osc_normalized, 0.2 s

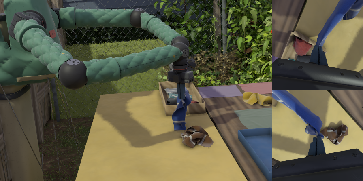R 821 -399 178, 1 0 -100, 82 -57 0, 2. L 839 -202 179, 1 0 -100, -93 -38 -1, 3. Base. Camera 716 -2038 679, -6 96 -27, 100 4 -8

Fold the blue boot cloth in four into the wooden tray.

[-0.093, 0.001, 0.147, -0.014, -0.004, 0.148, 1.00, -0.117, 0.019, 0.155, -0.002, -0.011, -0.093, 0.90, 0.000, 0.000, 0.000]
